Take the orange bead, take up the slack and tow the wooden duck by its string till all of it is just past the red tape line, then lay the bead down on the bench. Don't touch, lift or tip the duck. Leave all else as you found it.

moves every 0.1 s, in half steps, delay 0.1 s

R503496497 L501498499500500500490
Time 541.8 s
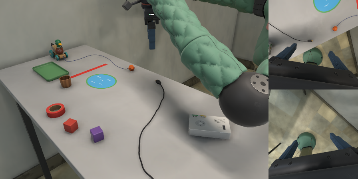C530 R549553571500600500501500600110e605553669 L512569452500600500500500600110e559567349

L494502508500504500500e493494510
L483508523500512500480e488478514
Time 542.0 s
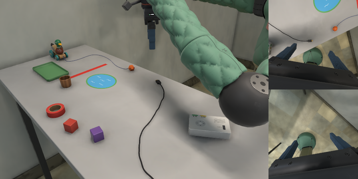C530 R549553571500600500501500600110e605553669 L512569453500600500501500600109e559567349

R501498499 L467518544500520500500e478454529
L452526563501526501490e470438538
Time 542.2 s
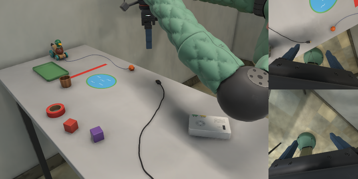C530 R549553571500600500501500600110e605552669 L508572458500600499509500600090e557560351

Re492506497 L445532573501528501500e468432551
L442534575501528501490e462450565
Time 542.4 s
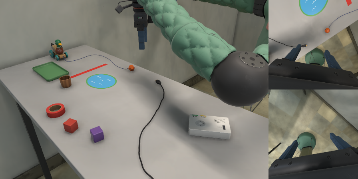C530 R549553571500600500501500600110e605553669 L503575464500600500517500598080e555557354

L446538569501528501500e462490568
L454546559501528501490
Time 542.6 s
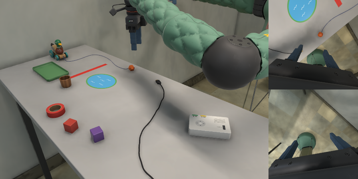C530 R549553571500600500501500600110e605553668 L496579473500600499528500596070e552550360

L470548541501526501500
L488540516501522501500
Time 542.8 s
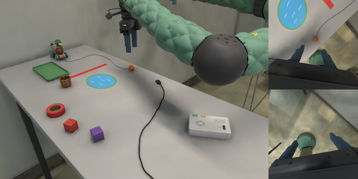C530 R549553571500600500500500600110e605553668 L491586479500600500540500592060e547553368

L500522503501514501500
hold
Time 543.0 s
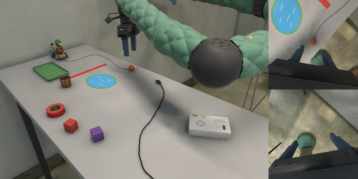C530 R549553571500600500500500600110e605553668 L490589480500600500544500590060e547554369

hold
L501498499
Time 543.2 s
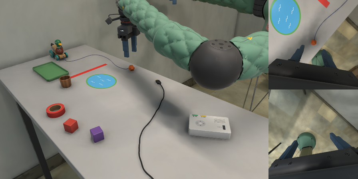C530 R549553571500600500501500600110e605553668 L491589480500600500546500589060e547555369

hold
hold
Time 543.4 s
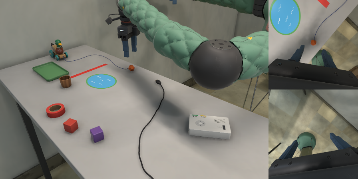C530 R549553571500600500501500600110e605553668 L491589480500600500546500589060e547555369

hold
L503494494
hold
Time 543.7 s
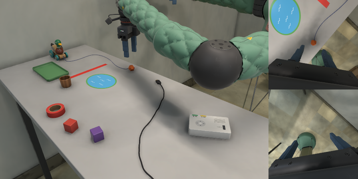C530 R549553571500600500501500600110e605553668 L491589480500600500546500589060e547555369

hold
hold
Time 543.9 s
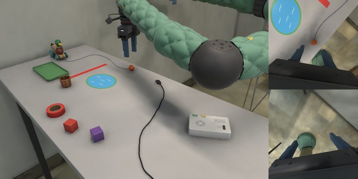C530 R549553571500600500501500600110e605553668 L491589480500600500545500589060e547555368

L503516500500502500497
L503536500500504500493
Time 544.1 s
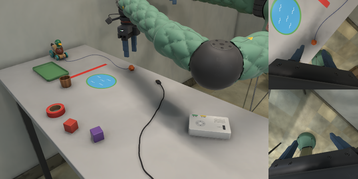C530 R549553571500600500501500600110e605553668 L491590480500600500546500589059e547555368

L503552500500504500500
L501556501500504500497
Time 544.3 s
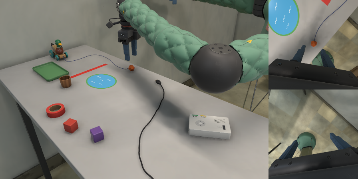C530 R549553571500600500501500600110e605553668 L491594480500600500547500588053e547557368

L501552501e497526508
L503540500500500500496
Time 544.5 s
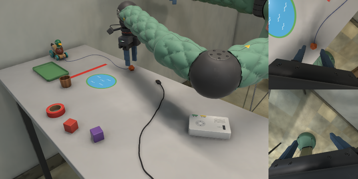C530 R549553571500600500501500600110e605553668 L491601480500600500548500588050e547561368

L503528497
L503518497
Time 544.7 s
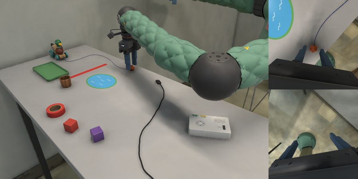C530 R549553571500600500501500600110e605552668 L491606480500600500548500588046e547562368

L501508499
hold
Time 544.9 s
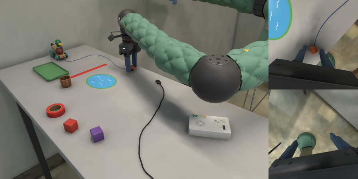C530 R549553571500600500501500600110e605552668 L491607480500600500548500588046e548563368

hold
L501496499501500501460
L501496499501500501460
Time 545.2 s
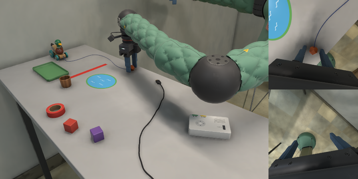C530 R549553571500600500501500600110e605552668 L491608480500600500548500588046e547564368

L501496499500500500460
L501496499500500500471
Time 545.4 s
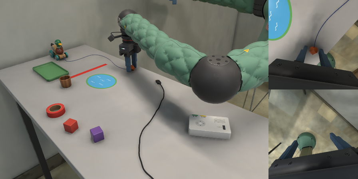C530 R549553571500600500501500600110e605552668 L491608480500600500548500588030e548564368

hold
hold
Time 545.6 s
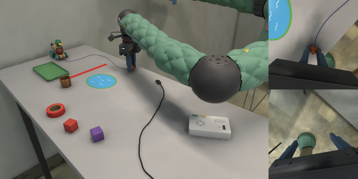C530 R549553571500600500501500600110e605552668 L491608480500600500548500588024e548564368

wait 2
L503480497
L502460493
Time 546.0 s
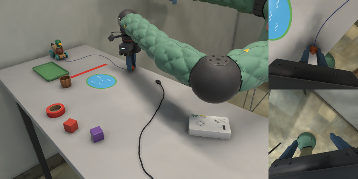C530 R549553571500600500501500600110e605552668 L491607480500600500548500588024e548564368

L498438477500502500500
L495426459500506500500
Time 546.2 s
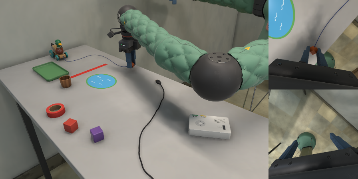C530 R549553571500600500501500600110e605552668 L491602479500600500548500588024e548562368

L490432436500508500500e515470470
L485444416500508500500e522476458
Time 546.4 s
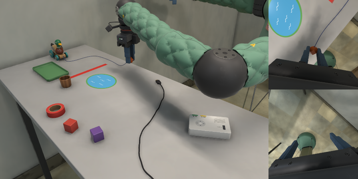C530 R549553571500600500501500600110e605552668 L489592472499600500551500586024e550557362

L484458406500508500500e527488453
L483466404500510500500e529490454
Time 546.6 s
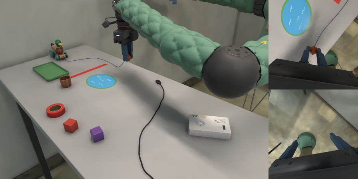C530 R549553571500600500501500600110e605552668 L488589464500600500553500585024e552555359

L483466402500510500500e532492452
L484468406500510500500e530494459
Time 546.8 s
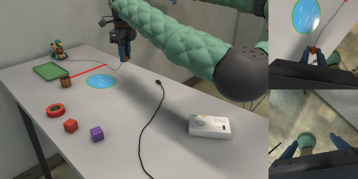C530 R549553571500600500501500600110e605552669 L485585451500600500557500582024e558553350

L491472413500510500500e527494461
L499478422499510499500e525500469
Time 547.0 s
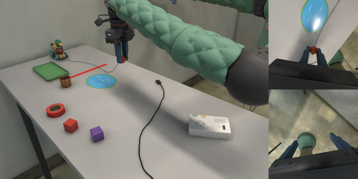C530 R549553571500600500501500600110e605553669 L484582441500600501561500579024e562553345

L502480441500510500500e519496474
L506492454500508500500
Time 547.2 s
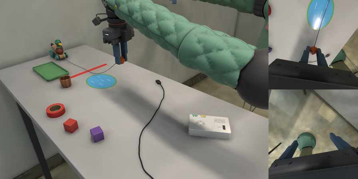C530 R549553571500600500501500600110e605552669 L484580436500600500563500578024e563551343

L510488466499508501500
L515498470500510500500
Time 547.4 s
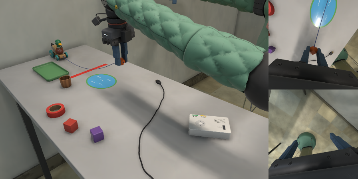C530 R549553571500600500501500600110e606551669 L484579431500600500565500576024e566551340

L517494474500510500500
L517494474500510500500
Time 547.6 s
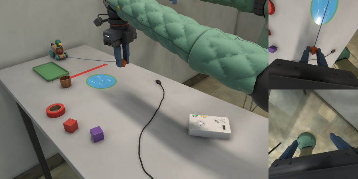C530 R549553571500600500501500600110e606552669 L486579428500600500568500573024e568552337

L516496479500510500500
L516498482500510500500
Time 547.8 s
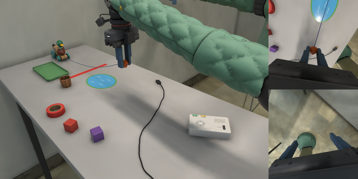C530 R549553571500600500501500600110e606552669 L487579426500600500571500570024e570552335

L513498485500508500500
L510498491500506500500
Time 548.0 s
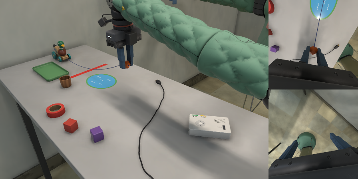C530 R549553571500600500501500600110e606552669 L489579424500600500574500568024e572552333

L507498496
hold
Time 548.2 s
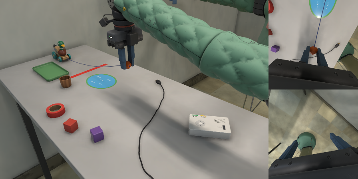C530 R549553571500600500501500600110e606552669 L490579423500600500575500566024e573552332

hold
hold
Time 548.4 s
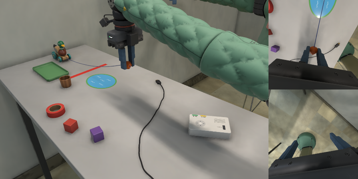C530 R549553571500600500501500600110e606552669 L490579423500600500575500566024e573552332

hold
hold
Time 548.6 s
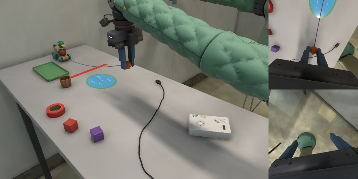C530 R549553571500600500501500600110e606552669 L490579423500600500575500566024e573552332

hold
hold
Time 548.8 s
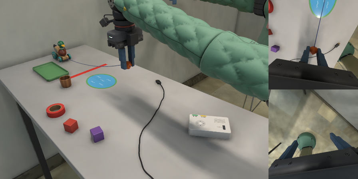C530 R549553571500600500501500600110e606552669 L490579423500600500575500566024e573552332

hold
L510496491
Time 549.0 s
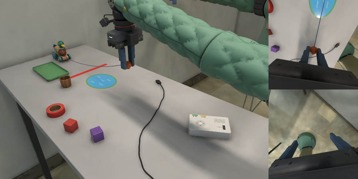C530 R549553571500600500501500600110e606552669 L490579423500600500575500566024e573552332

L519496482
L528498469
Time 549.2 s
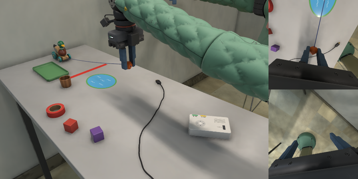C530 R549553571500600500501500600110e606552669 L492579422500600500575500566024e575552330

L536498459
L543498452
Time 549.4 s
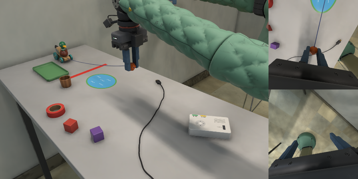C530 R549553571500600500501500600110e606552669 L496579417499600500575500566024e579553327

Re493504495 L549498447e546500461
L551496443
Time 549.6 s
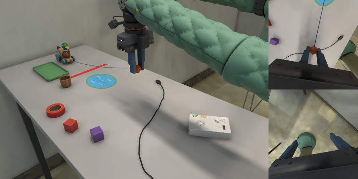C530 R549553571500600500501500600110e606552669 L499579413499600500575500566024e582553324

L552496441
L553498440
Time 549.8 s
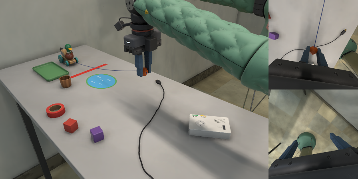C530 R549553571500600500501500600110e606552669 L505579407499600500575501566024e588553319

L553498443
L552496444
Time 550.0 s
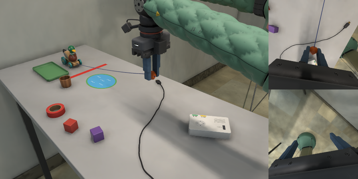C530 R549553571500600500501500600110e606552669 L510579401499600500575500566024e595553314

L553496443
L553498443
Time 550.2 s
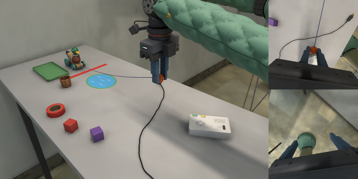C530 R549553571500600500501500600110e606552669 L518579392499600500575500566024e607554308

L552498444
L552496444
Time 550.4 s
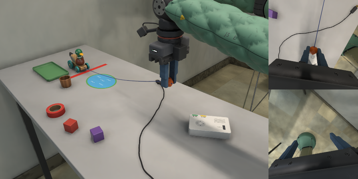C530 R549553571500600500501500600110e606552669 L523579386499600500575500566024e615554304

L550496445
L550498445
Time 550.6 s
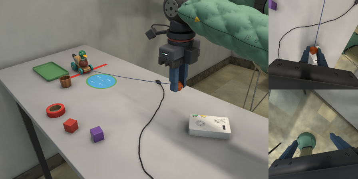C530 R549553571500600500501500600110e606552669 L527579382499600500575500566024e618554302

L552498444
L547496448
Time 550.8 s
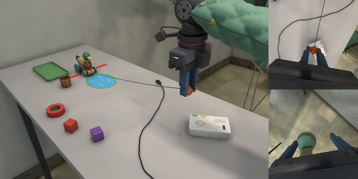C530 R549553570500600500501500600110e606552669 L534579374499600500575500566024e631554298

L543496455
L536496462
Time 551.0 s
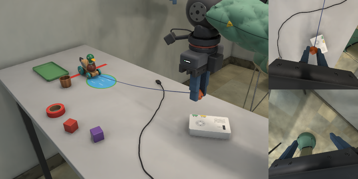C530 R549553570500600500501500600110e606552669 L538579370499600500575500566024e635554297

L533496465
L528498471
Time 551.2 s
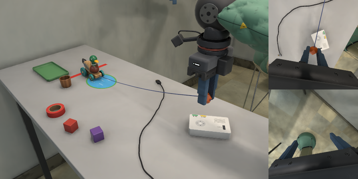C530 R549553570500600500501500600110e606552669 L541579365500600500575500566024e641554295

L524498478
L518496484
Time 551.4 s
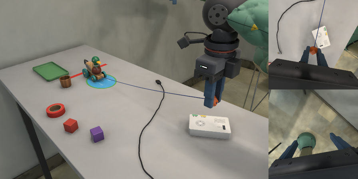C530 R549553570500600500501500600110e605552669 L545579362500600500575500566024e648554294

L512496489
hold
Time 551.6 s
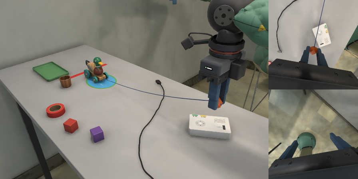C530 R549553570500600500501500600110e605552669 L546579361500600500575500566024e649554294

hold
hold
